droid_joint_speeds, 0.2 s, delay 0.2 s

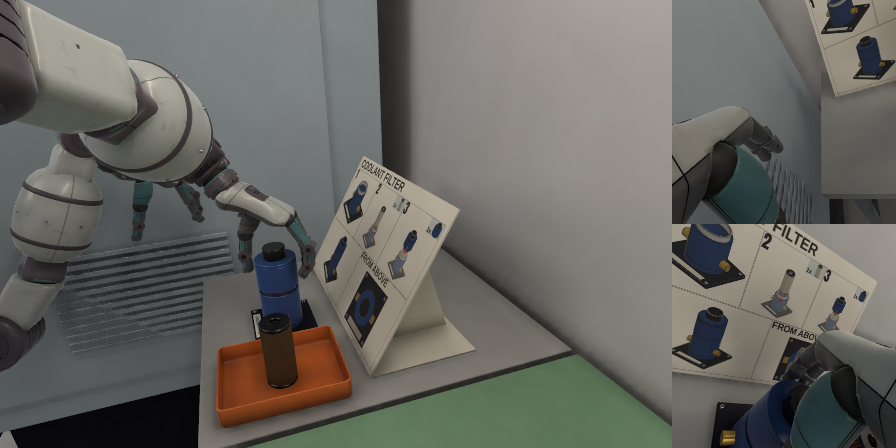R joints -28 125 44 114 -116 79 -66, 716 -386 129, -1 0 -100, 59 -81 0, 93, tips 21 1 153, 30 115 155, 6 115 155. L joints 55 -24 -22 121 -29 -115 6, 643 -73 161, 0 0 -100, -100 0 0, 119, tips 21 14 152, 30 -130 154, 6 -130 154. Torso joints 404. Base. Camera 332 -1001 481, 62 70 -36, 73 -68 -7

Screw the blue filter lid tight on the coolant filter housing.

[0.22, -0.33, -0.20, -0.07, 0.24, -1.09, -1.84, 0.22, 0.000, 0.000, 0.000, 0.000, 0.000, 0.000, 0.000, -0.006, 0.000, 0.00, 0.00, 0.01, 0.00, 0.01, 0.00, 0.00, 0.00, 0.000, 0.000, 0.000, 0.000, 0.000, 0.000, 0.000, 0.000, 0.000, 0.000, 0.000, 0.000, 0.00]
